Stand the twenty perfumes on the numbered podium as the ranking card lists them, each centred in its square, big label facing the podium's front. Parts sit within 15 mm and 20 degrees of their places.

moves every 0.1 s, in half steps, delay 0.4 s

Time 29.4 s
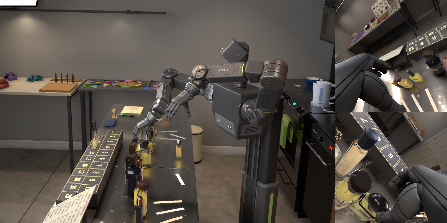C516 R467684768500599512400501491050t513508605i518571605m504572605r490571602l477574592e504616836 L509621664500600500593500536081t513510603i518411604m503411605r489410602l476412586e597569635

R502572502
R502562500e485520481
R502550500t500502500i500497500m500497500r500497500l500498500e484512479
R502536500t500508500i500492500m500492500r500492500l500492500e489508485
R504524500t500511500i500488500m500488500r500488500l500489500e493510492
R504514502t500507500i500492500m500492500r500493500l500493500e498508496
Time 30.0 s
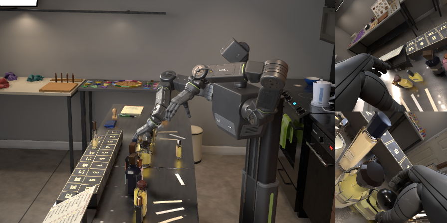C516 R467694768500599512400501491050t513508605i518571605m504572605r490571602l477574592e502620834 L509621664500600500593500536081t513510603i518411604m503411605r489410602l476412586e597569635

R502504500t501514497i500493499m500496499r500495500l500494500
Rt503533488i499483495m500493497r500496500l500496500
Rt506547473i499473489m500487495
Rt507548469i499470487m500485494r500491497
R502496500t507547470i500467486m501482494r500490497l500498500
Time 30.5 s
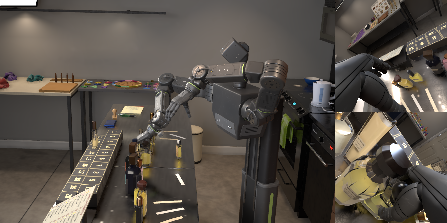C516 R467702768500599512400501491032t513516605i518561606m504561605r490561602l477563592e500622832 L509621664500600500593500536081t513510603i518411604m503411605r489410602l476412586e597569635

R502484500t505544473i500469487m501483494r501491497l500497500
R502470500t503539479i499474491m501487496r501493498
R502448500t500533485i500478493m500490497r501495499
R504436502t498526491i501483496m500492498r500497499
R504446500t497517495i501487497m500495499r500498499
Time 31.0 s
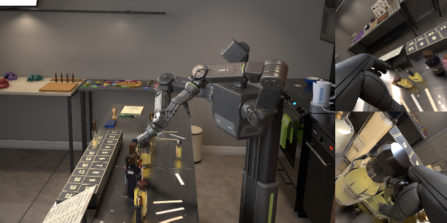C516 R467702768500599512400501491027t515521604i518561605m503560605r489559602l477559592e500622832 L509621664500600500593500536081t513510603i518411604m503411605r489410602l476412586e597569635

R504468500t496511497i501491498m501496499
R502488500t497508498i500493499m501497499r500499500
Rt498508498i500494499r500499500
Rt500514497i500492499m500496499
R502494500t502524493i499487497m500494498r500496499
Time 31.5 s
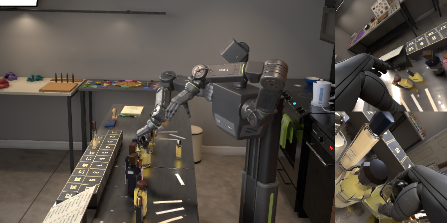C516 R467693768499599511400500491028t514519604i518561605m503560605r490559602l477557592e502619835 L509621664500600500593500536081t513510603i518411604m503411605r489410602l476412586e597569635

R496472500t504536486i499481494m500490497r500495499
R484450501i499480494
R450440506m500489497r501495499l500498500e504472500
R417448510502502500500t503532488i500481494m500490497
R389464513t502526492i500485496m500492498
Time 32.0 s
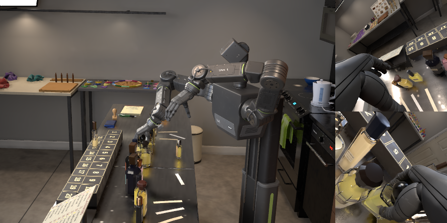C516 R467691768500599512400501491029t512518604i518560606m504560605r490560602l477557592e502619835 L509621664500600500593500536081t513510603i518411604m503411605r489410602l476412586e597569635

R379478513500504498500t501519494i499488497m500494498r500497499
R373486514498504500500t501515497i499491498m500496499
R373488516498504500500t500511497i500493498r500498499e471494456
R373488516500504502500t500510498i500494499m500497499e466494446
R373488516500504502500t500510498r500499500e463494437
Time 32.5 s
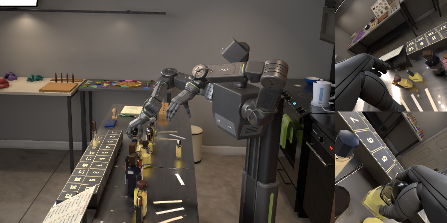C516 R455682769500599512400501491028t512519605i518560606m503560605r490559602l477555592e502615835 L509621664500600500593500536081t513510603i518411604m503411605r489410602l476412586e597569635

R373488514500504502500t501516497i500491498m500496499
R373492514500504502500t502525493i500487497m500493498r500498499
R379508513500504502500t503530489i499484495m501492497r500496499
R389528515500504502500t503528490
R417552510t502527491r500497499
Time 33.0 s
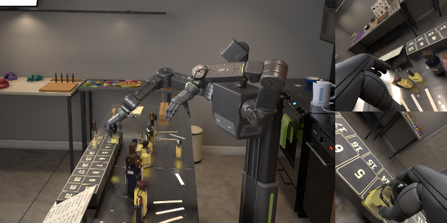C516 R427680772502599512400503494030t512517605i518560606m503560605r490559602l477555592e496613825 L509621664500600500593500536081t513510603i518411604m503411605r489410602l476412586e597569635

R448564506t501525492i500484496
R476566504t501523493i500486496m500492498
R492556503t501520494i500488497m500494498r500498500
R500542502t500517496i500489498m500495499r500499500
R504530500t500512497i500493498m500496499
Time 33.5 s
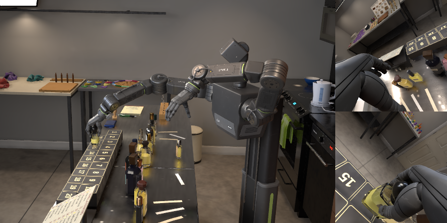C516 R401683775503599511400504497028t513519604i517560605m504560605r489559602l477555592e488620807 L509621664500600500593500536081t513510603i518411604m503411605r489410602l476412586e598569635

R504516500t500504500i500497500m500499500r500499500
R504508500t501500500i500501500m500501500r500500499l500501500
Rt500499500r500501500l500502500
Ri500502500m500502500r500503500l500503500
Rt500499500i500502500m500503500r500503500l500503500
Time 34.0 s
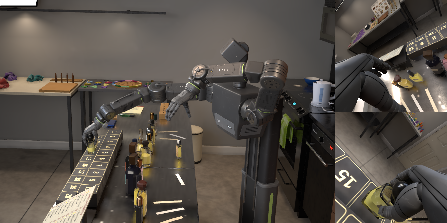C516 R398695776502599511400503497029t513518605i518560606m504560605r489559602l477555592e487628801 L509621664500600500593500536081t513510603i518411604m503411605r489410602l476412586e598569635

Rt500494500i500505500m500506500r500506500l500507500
Rt500491500i500508500m500509500r500509500l500515500
Rt500494500i500506500m500505500r500507500
Rl500507499
hold
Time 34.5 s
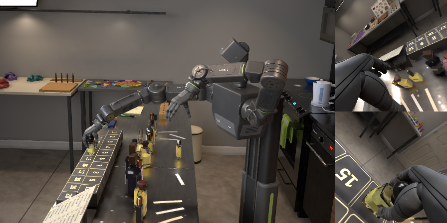C516 R398696776502599511400503497034t513516605i518563606m504562605r489562602l477558592e487629800 L509621664500600500593500536081t513510603i518411604m503411605r489410602l476412586e597569635

R506496502
hold
hold
Rt500501500
hold
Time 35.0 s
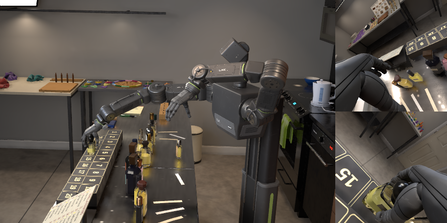C516 R398696776502599511400503497048t513508605i518570606m504569605r489570602l476572592e487629801 L509621664500600500593500536081t513510603i518411604m503411605r489410602l476412586e598569635

hold
R502470500
R504440500e499466508
R504404500e501448514
R512386497t500502500i500498500m500497500r500497500l500497500e508434521
R539390491496502500500t500506499i499497499m500498499e514434545
R571412481492502501500t501524495i499488498m500493498e523440566
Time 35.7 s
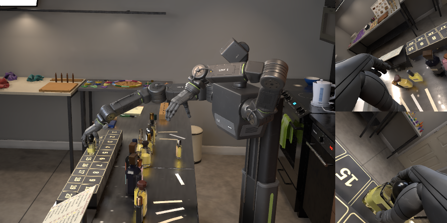C516 R398695776502599511400503497047t513509605i518570606m504569605r489570602l476572592e487628801 L509621664500600500593500536081t513510603i518411604m503411605r489410602l476412586e598569635

R602444472488504501500t500503500i500498500m500499500e532454582
R620470467484504501500t500494501e539466583
R630486464482506499500
R634492464482506499500i500502500
R633494462482506499500
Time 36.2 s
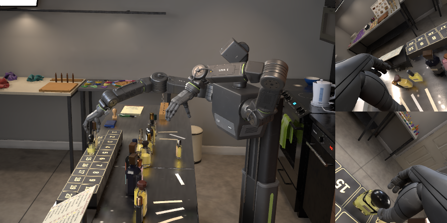C516 R403674774501600510400502498034t513518604i517565605m504566604r489567602l476569592e489615810 L509621664500600500593500536081t513510603i518411604m503411605r489410602l476412586e598569635

R631494456480506500500
R624496444480506500500
R613496429480506500500e504494506
R593496411480506500500
R576496398482506499500
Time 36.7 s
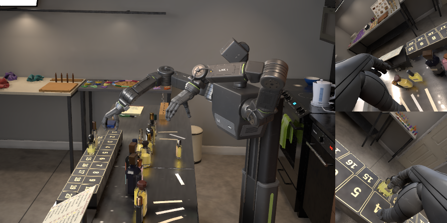C516 R429670766500600498400500502041t513513605i518566605m504566605r489567602l476569592e498611827 L509621664500600500593500536081t513510603i518411604m503411605r489410602l476412586e597569635

R565498409486504499500
R559500433490502501500
R543502465
hold
hold
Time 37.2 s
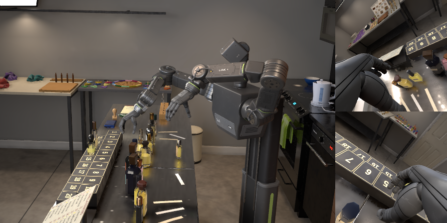C516 R451669750498599483400500507041t513513605i518567605m504566605r489567602l476569592e498610827 L509621664500600500593500536081t513510603i518411604m503411605r489410602l476412586e597569635

hold
hold
hold
hold
hold
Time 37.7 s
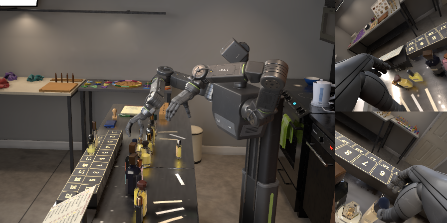C516 R459669742498598479400499508041t513513605i518567605m504566605r489567602l476569592e495610823 L509621664500600500593500536081t513510603i518411604m503411605r489410602l476412586e597569635

R500500500
hold
hold
hold
hold
R504522502
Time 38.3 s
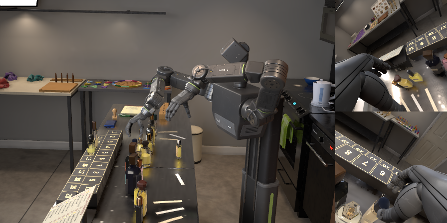C516 R459669742498598479400500508041t513513605i518567605m504566605r489567602l476569592e495610823 L509621664500600500593500536081t513510603i518411604m503411605r489410602l476412586e597569635

R504548504e493516490
R504568504
R502570502
R502562500
R502548500t500503500i500497500m500497500r500497500l501496500
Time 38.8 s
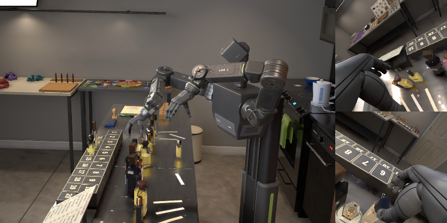C516 R459671741498598479400500508041t513513605i518567605m504566605r489567602l476569592e495610822 L509621664500600500593500536081t513510603i518411604m503411605r489410602l476412586e597569635

R504534502t500509500i500492500m500492500r500492500l501491500
R504524502t500506500i500493500m500494500r500494500l500494500
Rt501516497i500493499m500496499r500494500l500495500
R502506500t500501500i500498500m500498500r500499500l500498500
Ri500501500m500498500r500495500l500496500
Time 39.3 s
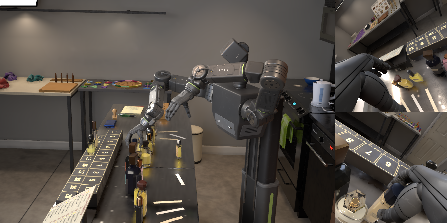C516 R458685742498598479400500508038t513514605i518565605m504564605r489565602l477566592e493616820 L509621664500600500593500536081t513510603i518411604m503411605r489410602l476412586e597569635

Rt501520493i500488497m500494498r500495500l500496500
Rt505541479i499478492m500489496
R502496502t508549466i499471487m500485494
R502484502t508546468
R502470502i500468486m501482493r500498500l500498500e502480500
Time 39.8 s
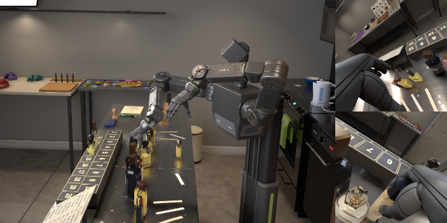C516 R459687742498598479400500508026t513520605i518559605m504559605r489557602l477558592e493618820 L509621664500600500593500536081t513510603i518411604m503411605r489410602l476412586e597569635

R502448500t507543471i500469486m501483493
R504434500t505538477i500473489m501484494
R504446500t503533483i501476492m501486495
Rt502528488i499480494m501489497
Rt501523491i497483495m500490497
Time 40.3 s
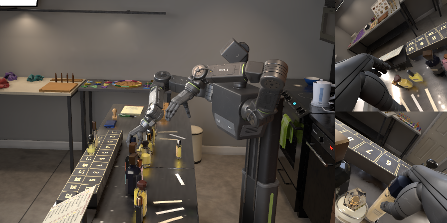C516 R459685742498598479400500508021t514526603i516560605m503559605r489553602l477555592e493617820 L509621664500600500593500536081t513510603i518411604m503411605r489410602l476412586e597569635

Rt501520493i498485496m500491497
Rt501517495i500487497
R498496502t501518494i500485496
R479488508t502521493
R451478514t502523492
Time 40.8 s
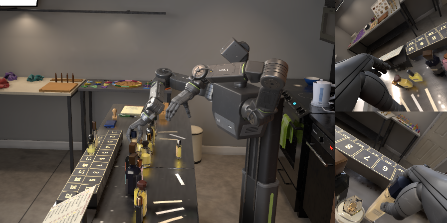C516 R459677742498598479400500508022t513524604i517559605m503560606r489552602l477554592e494613822 L509621664500600500593500536081t513510603i518411604m503411605r489410602l476412586e597569635

R421468520500498502500t503526490i499484495m500491497
R400462526500496502500t503528488i499483494m500490496
R386460529500496502500e499486492
R382462531500496502500
R380466531500496504500t504529488i500481494m501489496
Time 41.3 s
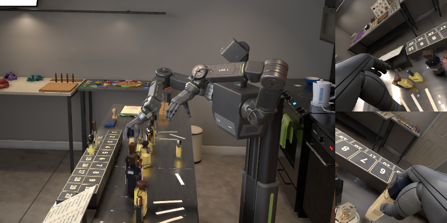C516 R454675743498598479400500508022t512523604i518558605m503559605r489552602l477554592e495612822 L509621664500600500593500536081t513510603i518411604m503411605r489410602l476412586e597569635

R380470531502494504500
R378474531t503528488
R378480531500496504500t503527489i499482494m500490496
R380498531500496504500t503525490i499483495m500490497e473520436
R390520529500496504500t503524491i499484495
